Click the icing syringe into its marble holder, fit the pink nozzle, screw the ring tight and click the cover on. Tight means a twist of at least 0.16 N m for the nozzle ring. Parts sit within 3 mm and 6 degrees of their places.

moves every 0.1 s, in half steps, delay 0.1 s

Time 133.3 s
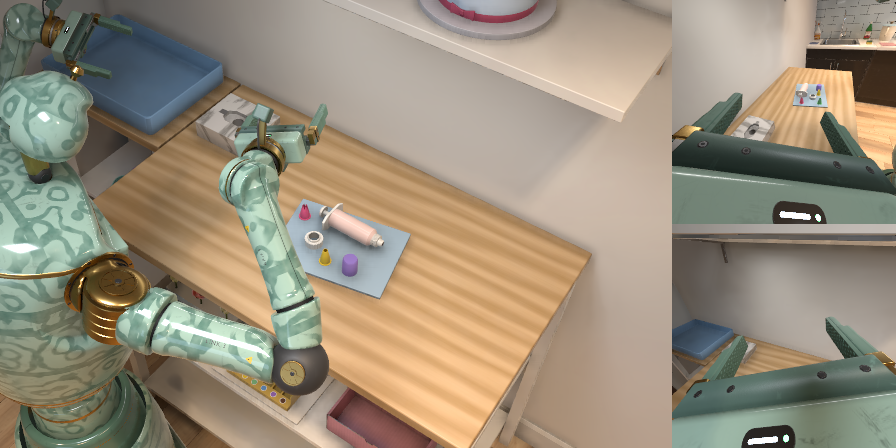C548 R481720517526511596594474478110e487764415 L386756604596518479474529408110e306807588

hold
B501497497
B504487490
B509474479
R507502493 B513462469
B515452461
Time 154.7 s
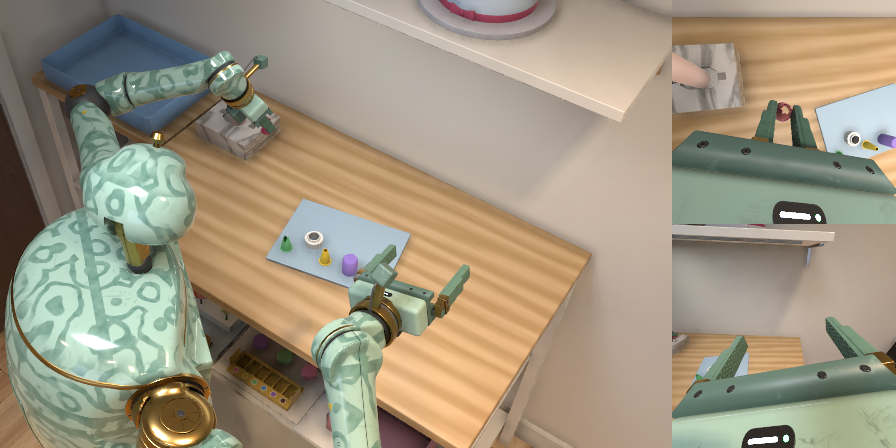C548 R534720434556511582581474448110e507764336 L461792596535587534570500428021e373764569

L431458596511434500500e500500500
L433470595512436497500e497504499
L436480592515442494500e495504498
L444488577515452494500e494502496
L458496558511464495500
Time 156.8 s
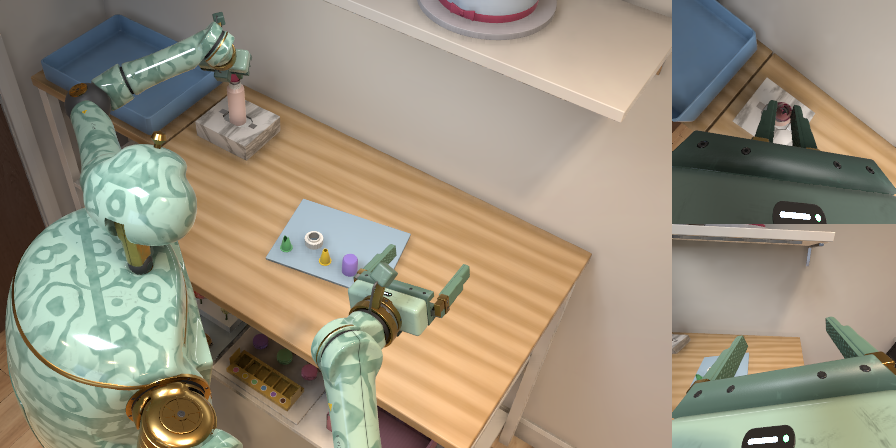C548 R534720434556511582581474448110e507764336 L443791632510580560599500483021e373764569

hold
L498502501
hold
L498502501500500500537
hold
hold
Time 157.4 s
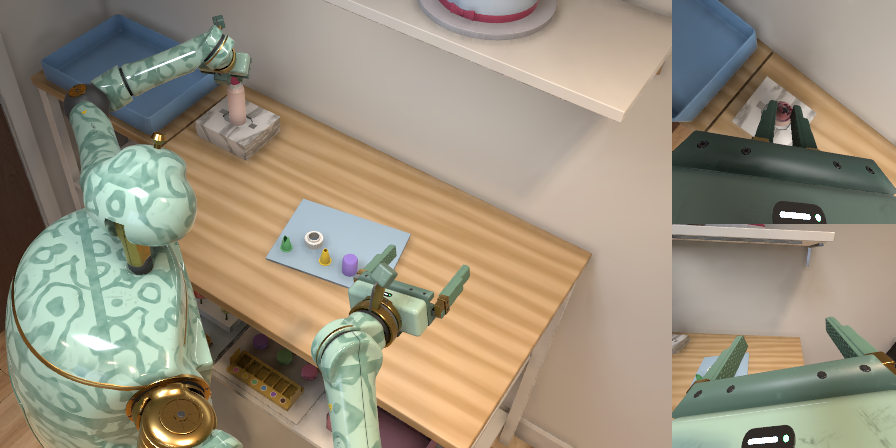C548 R534720434556511582581474448110e507764336 L443792632511579560599500483045e373764569

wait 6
L499498498
hold
hold
hold
L499476492
L498454481
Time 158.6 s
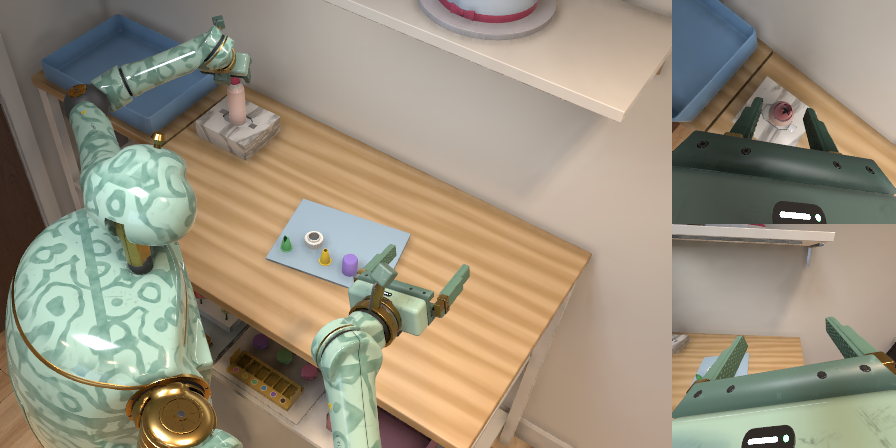C548 R534720434556511582581474448110e507764336 L443791632510580560599500483058e373764569

L508444459497496497500
L519452439490490493500
L537476420483482490500
L549502408480476489500
L555518401477474488500
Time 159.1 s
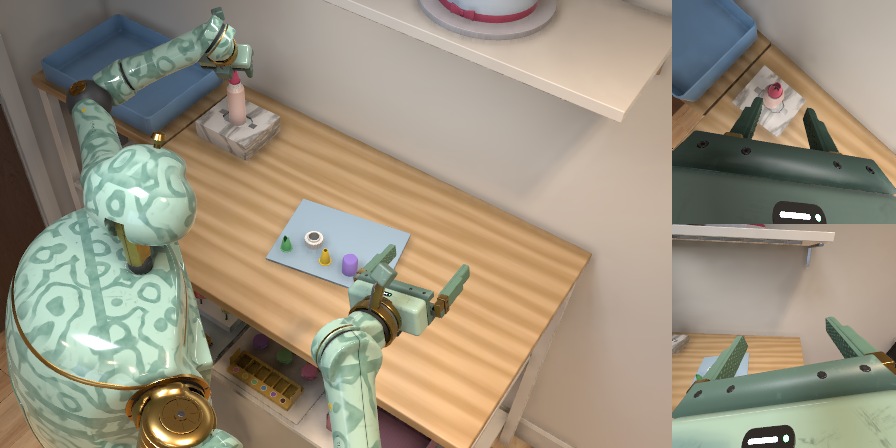C548 R534720434556511582581474448110e507764336 L448781618510583554599493492058e377761571

L556522399477472488500
L554526400475472489500
L555530401476472491500
L555534401477472493500
Re501500502 L554538404477470493500e554480509
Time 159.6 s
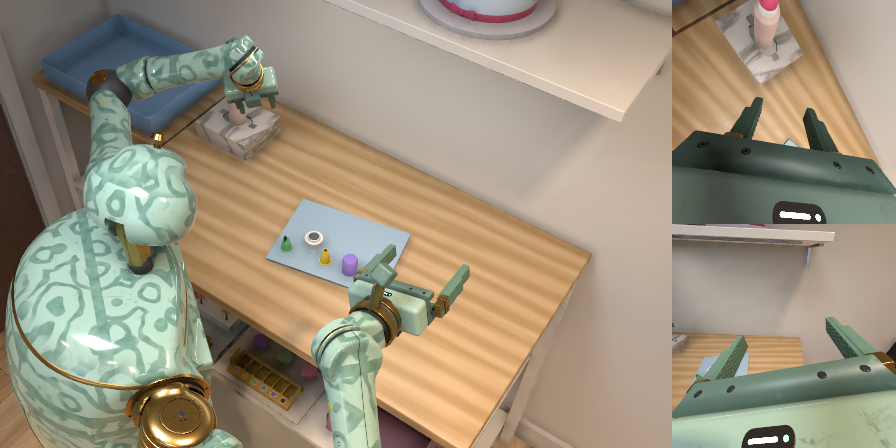C548 R534720434556511582581474448110e507764336 L463789590506592538596484521058e389756574

L553540402477470493500
L552536405477470493500
L553538402478470494500
L554538404479470496500
L554538404479470496500
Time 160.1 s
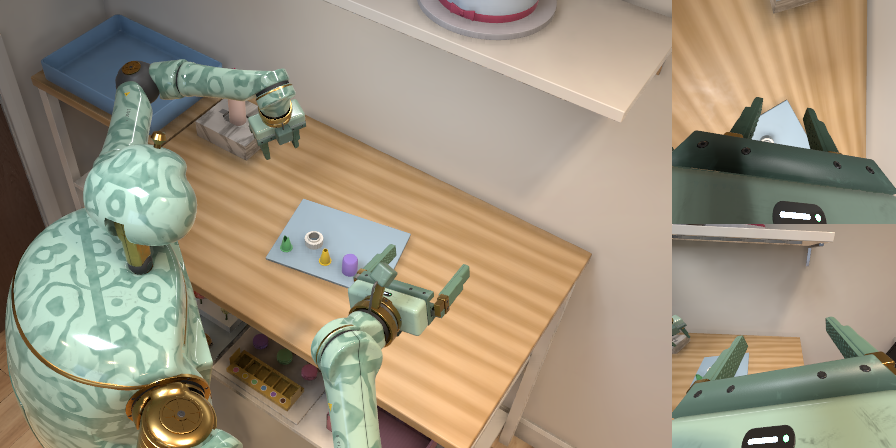C548 R534720434556511582581474448110e507764336 L477799565503598522586486549058e406753575

L552538405479470496500
L551540403478470499500
L550542406478470501500e573516487
L541554425482472499500
L529562446487478499500
